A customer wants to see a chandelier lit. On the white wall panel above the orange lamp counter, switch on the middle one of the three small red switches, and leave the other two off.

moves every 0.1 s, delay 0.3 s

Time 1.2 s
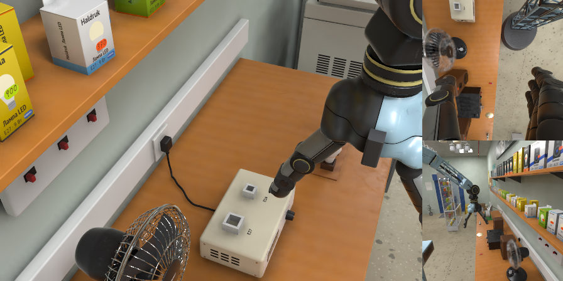C541 R542604345500600500591500459152t500408676i530590678m500590678r470590678e638470352

hold
Rt500509504i500495502m500495502r500495502
Rt500540512i500476509m500476509r500476509
Rt500581510i500449513m500449513r500449513
Rt500612491i500435509m500435509r500435509
Rt500604474i500442502m500442502r500442502
Rt500570472i500464498m500464498r500464498
Ri500489499m500494500r500489499
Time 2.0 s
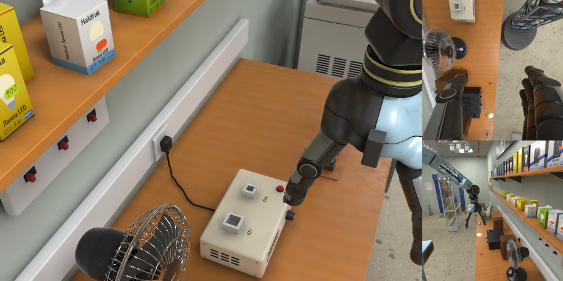C541 R542604345500600500591500459080t500455689i530559689m500559689r470559689e638470352

Rt500519488i500498499m500489499r500498499
Rt500512491i500495490m500473488r500495490
Rt500492499i500493470m500467467r500493470
Rt500483499i500500451m500477448r500500451
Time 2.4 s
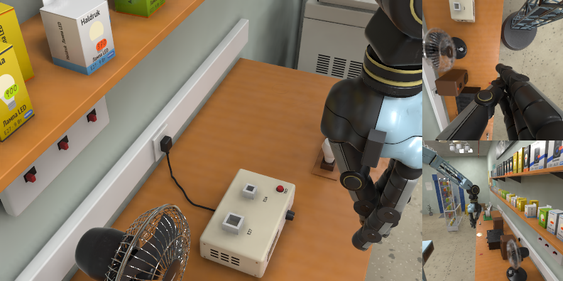C541 R543604345500600500591500459000t500519677i530514689m500535692r470514689e638470352

Rt500479501i500508458m500482451r500508458
Rt500478505i500510474m500480457r500510474
Rt500491500i500505490m500490475r500505490
Rt500493501i500503496m500500493r500503496
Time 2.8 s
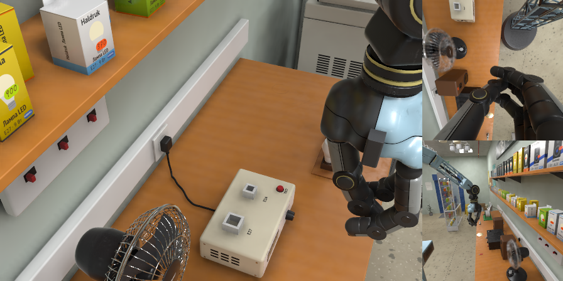C541 R542604345500600500591500459000t500522670i530504660m500536677r470504660e638470352

Rt500496501i500502498m500500497r500502498
R497500506501500502500
R491501515502500505500t500499501
R483504527503500508500t500500501m500499499
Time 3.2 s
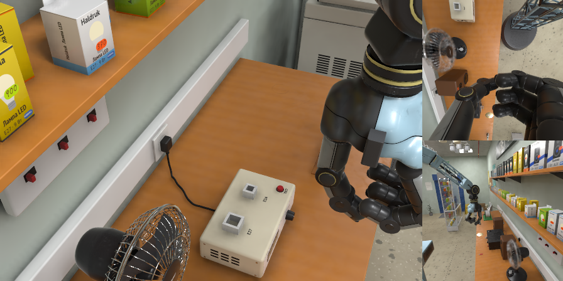C541 R542604345500600500591500459000t500501674i530513633m500517635r470513633e638470352

R474507537505500511500
R468510540506500513500
R465513540507500514500m500499500
R464515538507500515500t500501500m500499500
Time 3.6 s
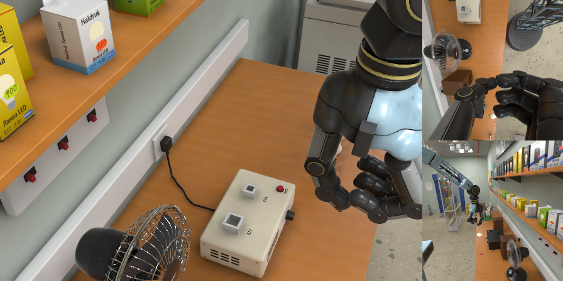C541 R537606354492600503591509459000t500499675i530514632m500516633r470514632e637470354

R463516536506500515500
R462517535506500514500
R461518534506500514500
R461518532506499514500
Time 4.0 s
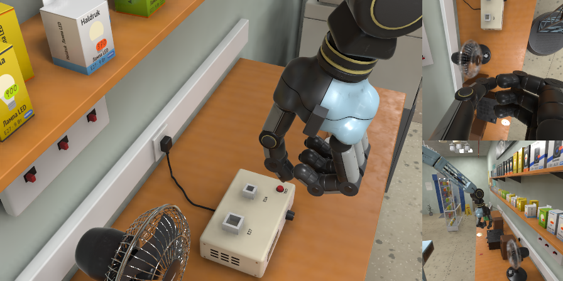C541 R522611370473596512587529461000t500499676i530514632m500515633r470514632e629472356

R462518531506500514500
R462518529506500513500
R462519526506500512500
R462519526506500512500
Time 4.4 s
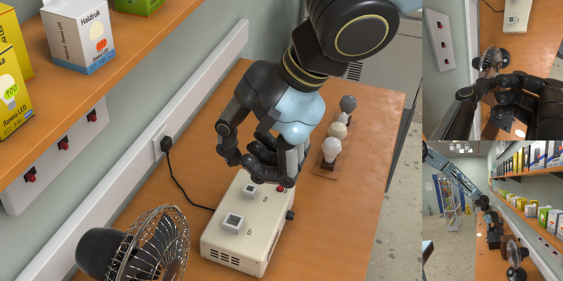C541 R507618383458589518581545464000t500500675i530514632m500515633r470514632e619476357

R461519526506500512500
R460519526506500512500e450537466
R459521525505500512500
R458522525505500512500
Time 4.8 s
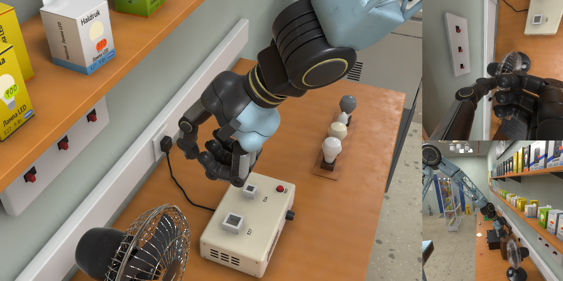C541 R491626395444579524573561468000t500500675i530514632m500515633r470514632e601484348

R457522524505500512500
R457522521506500512500
R456523520506500511500e457555483
R454524519505500511500e460556489
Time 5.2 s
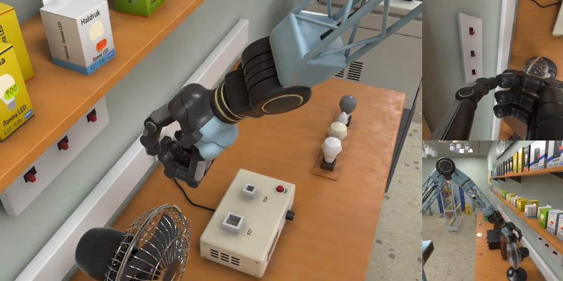C541 R471636408432567530561575473000t500500675i530514632m500515633r470514632e576505337

R453524518504500510500e463558492
R452524515504500510500e466560492
R456522509504500509500e472555494
R463518505503500507500
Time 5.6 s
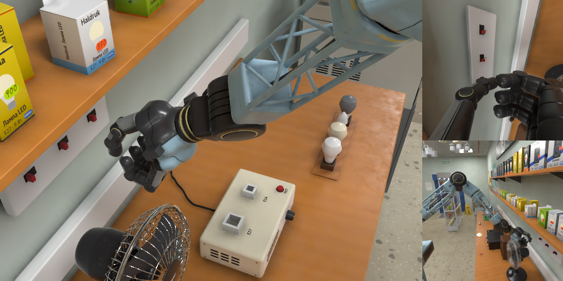C541 R455644415424555533551583478000t500500675i530514632m500515633r470514632e563522334

R472513502502501505500
R480509500
R488505498501500502500
hold
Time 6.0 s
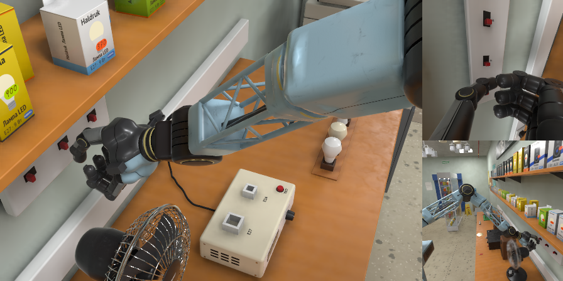C541 R435653420418545536541590482000t500500675i530514632m500515633r470514632e551546332

R500500500
hold
hold
R498500501
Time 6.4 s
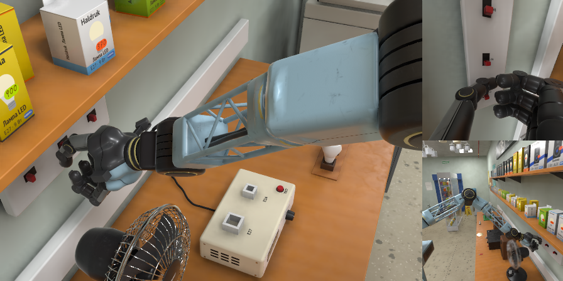C541 R430655420417542536539591483000t500500675i530514632m500515633r470514632e549550332

R497499503
R497499504
R498500505
R497500504
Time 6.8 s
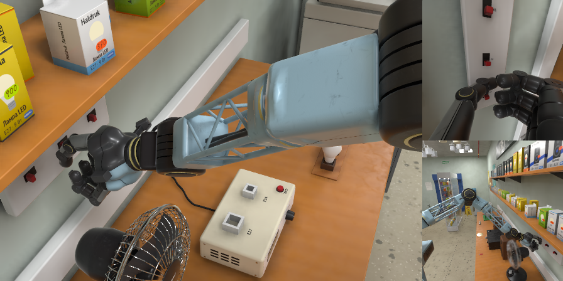C541 R430655421417542536539591483000t500500675i530514632m500515633r470514632e549551332

R497499504
R497499504
R497499504
R497499504
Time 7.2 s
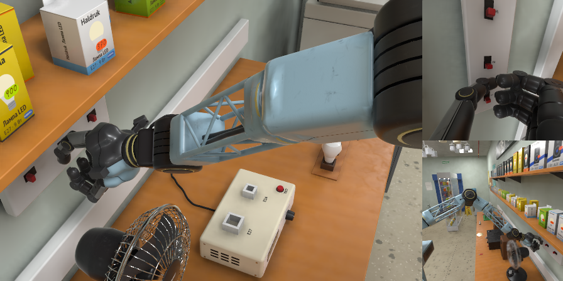C541 R428655422417542536539591483000t500500675i530514632m500515633r470514632e548551334

R497499505
R498500505
R499500505
R500499505
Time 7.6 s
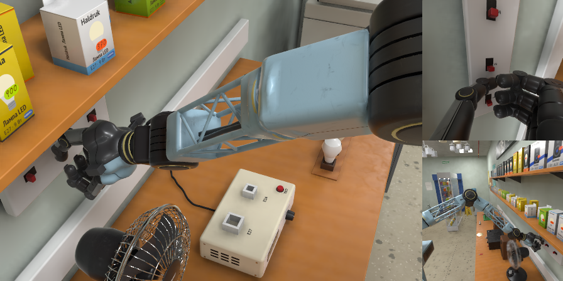C541 R427655424417542536539591483000t500500675i530514632m500515633r470514632e548552335

R501499505
R502499505e500497507
R502499505
R503499506
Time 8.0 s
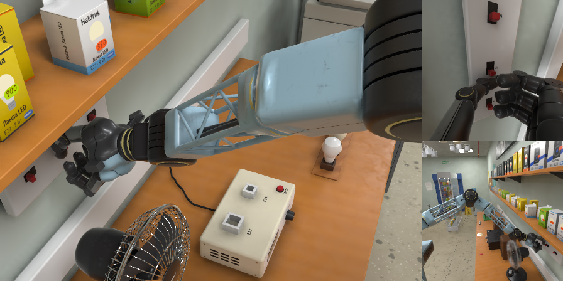C541 R426655427417542536539591483000t500500675i530514632m500515633r470514632e548552338

R503500506t500500501
R503500506
R503500505
R502500504
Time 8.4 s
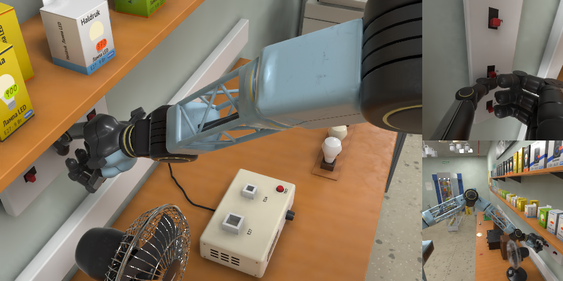C541 R427655429417542536539591483000t500500675i530514632m500515633r470514632e548551340

R501500503
R501500503
R502500503
R500500500
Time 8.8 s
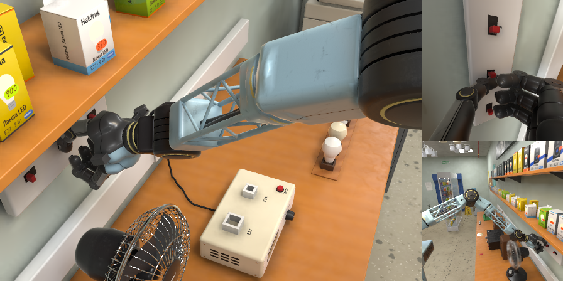C541 R428655430417542536539591483000t500500676i530514632m500515633r470514632e548551341

hold
hold
hold
hold
hold
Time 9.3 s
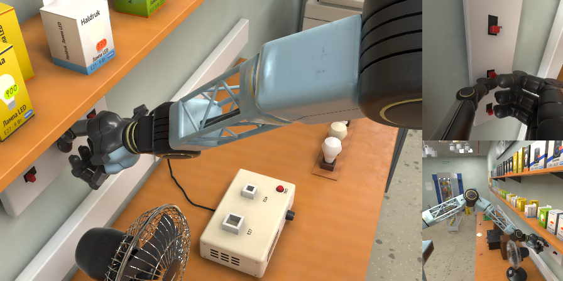C541 R428655430417542536539591483000t500500676i530514632m500515633r470514632e548551341

R506500497
R512499493t500500499
R523492486t500500499
R532483482
R539478480e517467477
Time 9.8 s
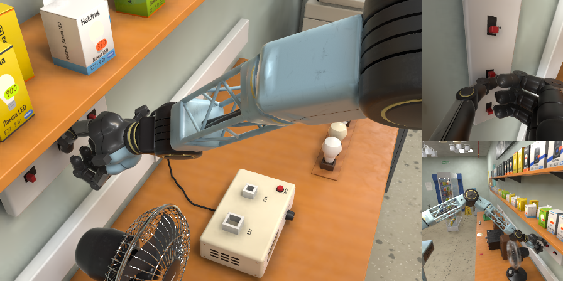C541 R429655430417542536539591483000t500500676i530514632m500515633r470514632e548551340

R543478480e520464479
R539480483e519468482
R532484486e517474485
R523489490
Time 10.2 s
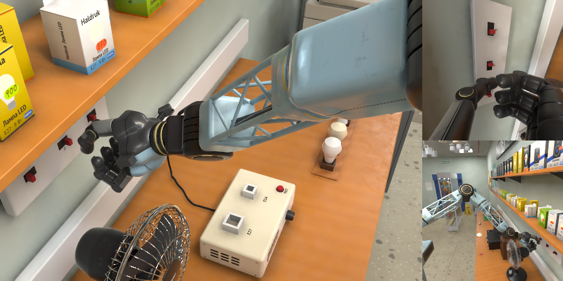C541 R443648422417542536538591483000t500500675i530514632m500515633r470514632e553541332

R515493493
R507496496
hold
hold
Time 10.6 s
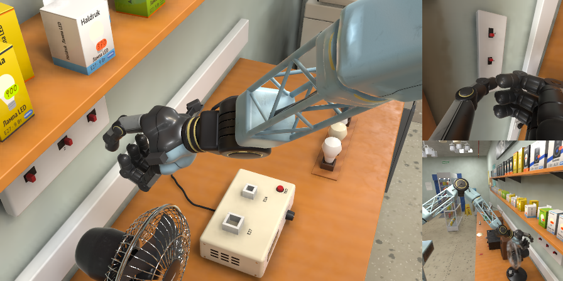C541 R456642417417542536538591483000t500500675i530514632m500515633r470514632e560530326

hold
hold
hold
hold
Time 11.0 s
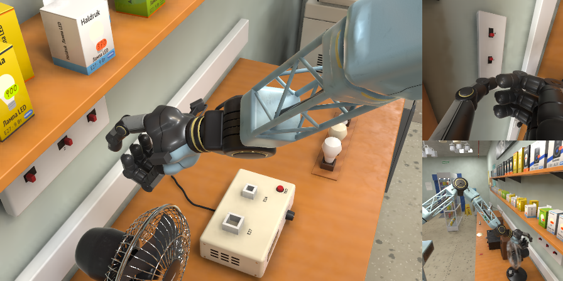C541 R457641416417542536539591483000t500500675i530514632m500515633r470514632e561529324

hold
hold
hold
hold
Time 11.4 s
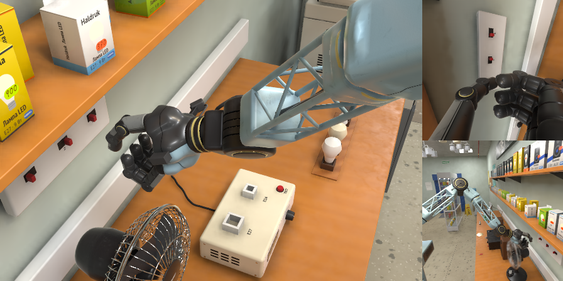C541 R457641416417542536539591483000t500500675i530514632m500515633r470514632e561529324

hold
hold
hold
hold
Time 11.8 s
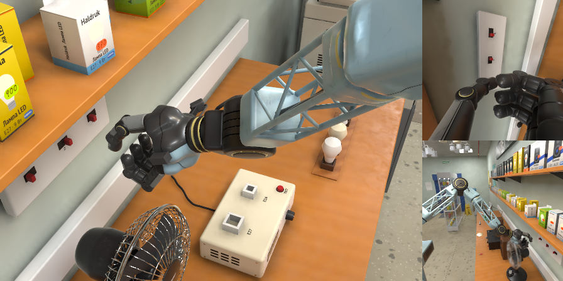C541 R457641416417542536539591483000t500500675i530514632m500515633r470514632e561529324

done
